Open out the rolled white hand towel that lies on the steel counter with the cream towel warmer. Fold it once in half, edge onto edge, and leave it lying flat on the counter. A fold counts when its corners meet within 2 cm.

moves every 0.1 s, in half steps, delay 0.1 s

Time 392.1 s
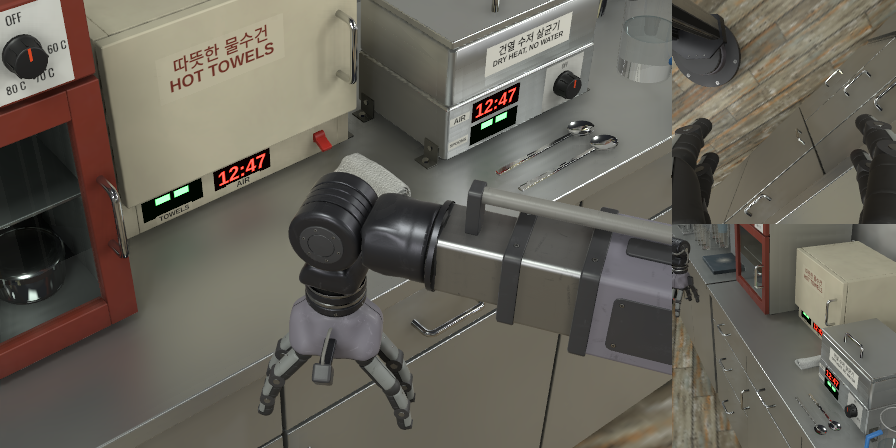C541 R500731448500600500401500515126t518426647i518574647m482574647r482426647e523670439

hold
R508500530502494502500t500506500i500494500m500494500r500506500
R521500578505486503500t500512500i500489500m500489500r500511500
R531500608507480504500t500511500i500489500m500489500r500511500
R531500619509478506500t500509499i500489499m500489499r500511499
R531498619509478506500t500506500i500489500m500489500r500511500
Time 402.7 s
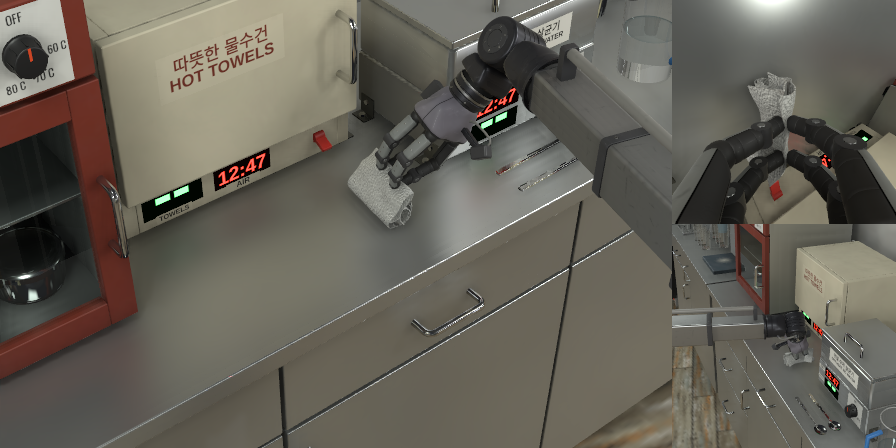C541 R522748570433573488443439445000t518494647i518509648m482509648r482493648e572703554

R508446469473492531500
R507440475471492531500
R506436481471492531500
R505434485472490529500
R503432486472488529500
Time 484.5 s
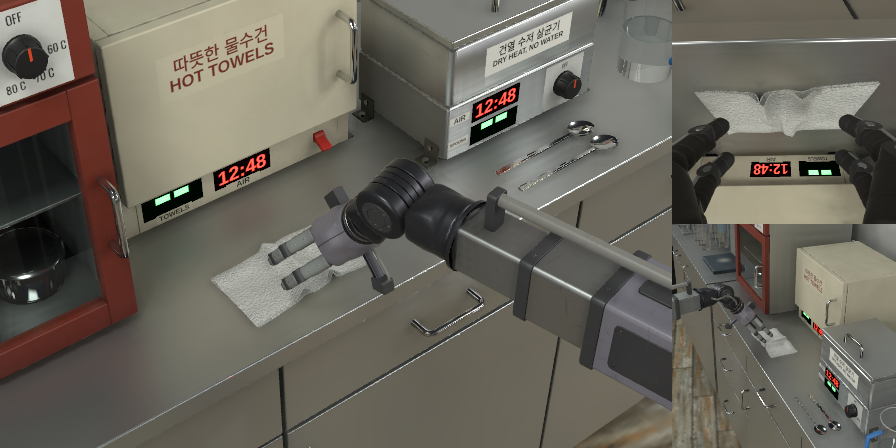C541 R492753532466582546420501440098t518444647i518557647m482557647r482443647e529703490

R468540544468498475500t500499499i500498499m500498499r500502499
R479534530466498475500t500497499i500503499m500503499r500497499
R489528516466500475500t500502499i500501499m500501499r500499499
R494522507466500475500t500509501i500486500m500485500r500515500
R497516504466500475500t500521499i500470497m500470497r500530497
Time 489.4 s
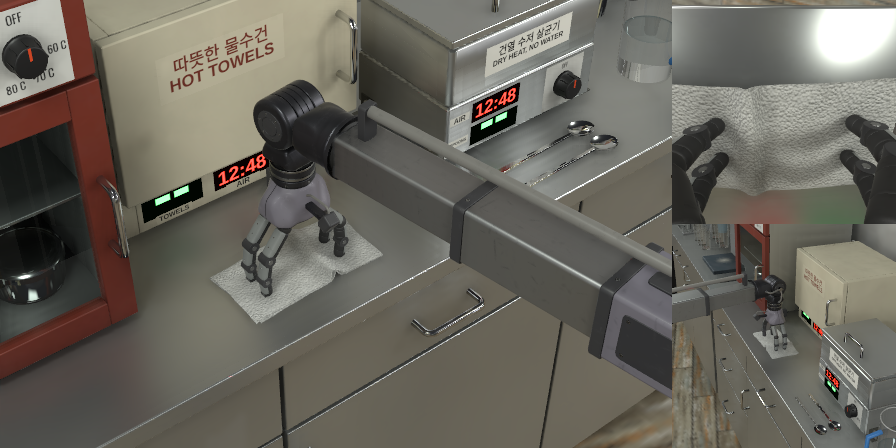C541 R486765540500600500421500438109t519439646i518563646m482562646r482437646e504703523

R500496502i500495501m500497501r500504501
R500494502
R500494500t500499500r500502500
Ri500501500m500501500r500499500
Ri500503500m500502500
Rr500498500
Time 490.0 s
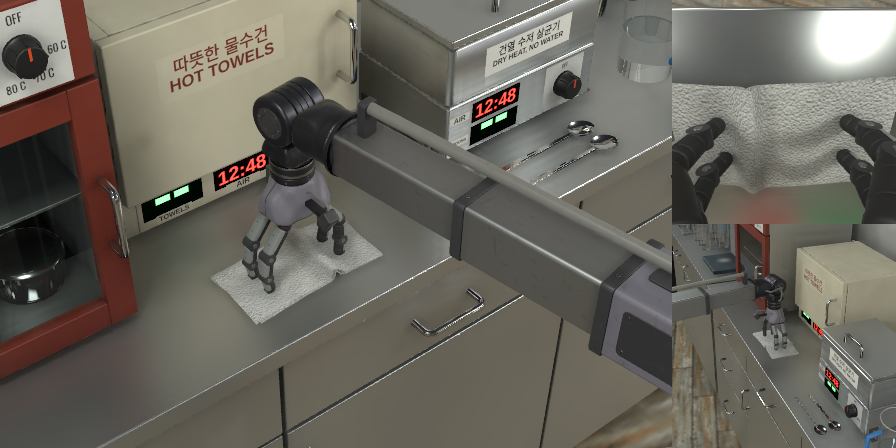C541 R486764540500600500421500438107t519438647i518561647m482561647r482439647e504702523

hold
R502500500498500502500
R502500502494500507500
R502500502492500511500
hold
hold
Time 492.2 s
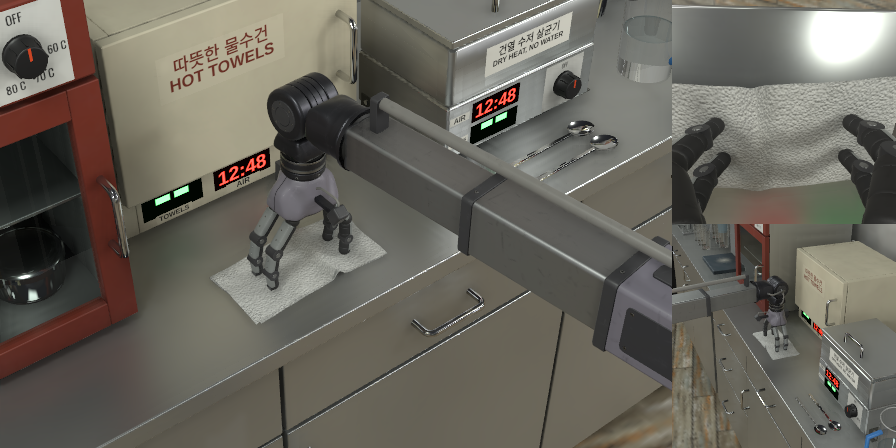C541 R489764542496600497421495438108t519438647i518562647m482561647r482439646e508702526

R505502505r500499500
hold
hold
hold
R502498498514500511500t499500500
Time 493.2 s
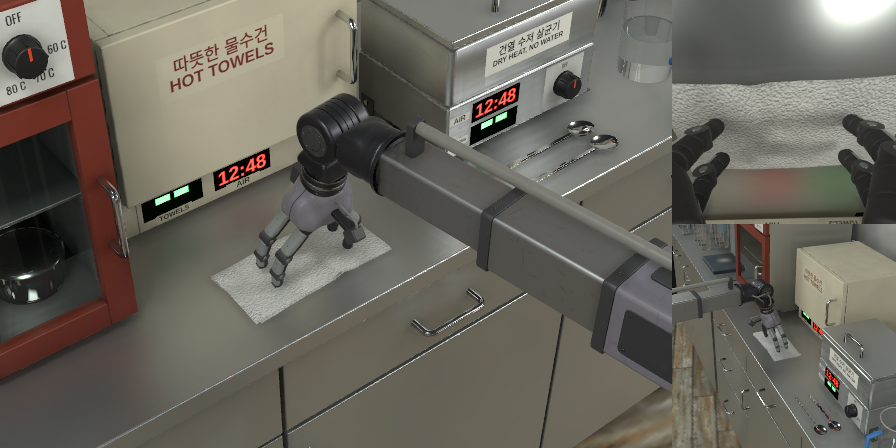C541 R490761542479594526421499438108t518438647i518562647m482561647r482437646e522702507

R526458463536502526500
R541454441536502526500
R557448422534502525500
R561448415530502525500
R552458427523502519500
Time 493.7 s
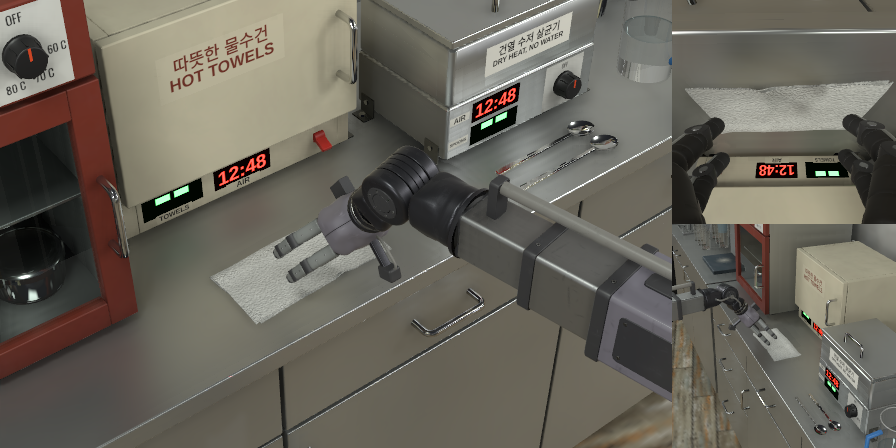C541 R500748528460574554420501440108t519438647i518562647m482561647r482437646e545702475

R537468448516502513500
R517484475509500508500
R506496493
hold
hold
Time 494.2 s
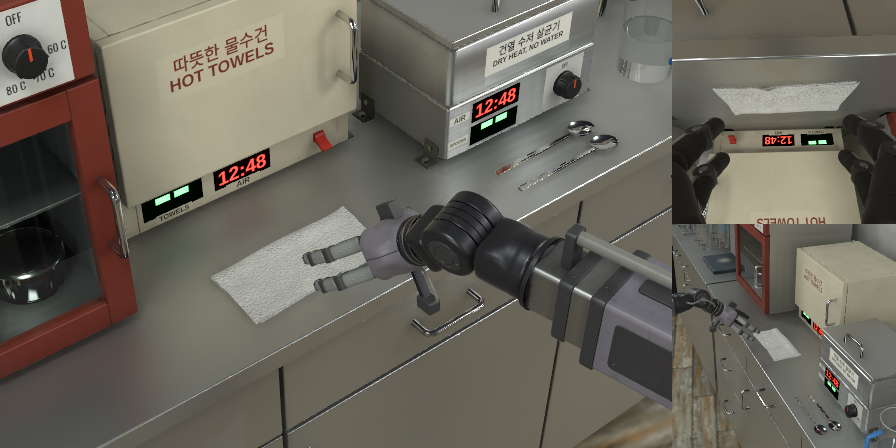C541 R506742519454564561420500440108t519438647i518562647m482561647r482437646e553702465

hold
hold
hold
hold
hold
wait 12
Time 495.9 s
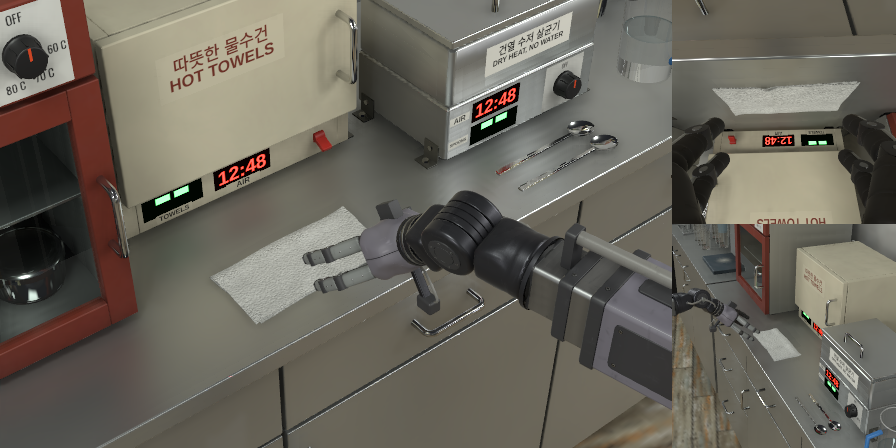C541 R506742519454564561420500440108t519438647i518562647m482561647r482437646e553702465

done
